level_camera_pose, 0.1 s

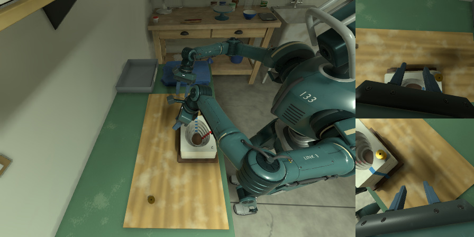R -2 611 697, -20 91 -36, -86 1 51, 44. L -26 569 458, -44 89 12, 25 0 97, 44. Base. Camera 749, -3 76 65, 100 4 0
R499653424480591464414501551044 L493642364456589512525500597044 B500500500

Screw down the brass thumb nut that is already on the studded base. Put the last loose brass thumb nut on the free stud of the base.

R500652419493593465402501520044 L488646352460592505513500599044
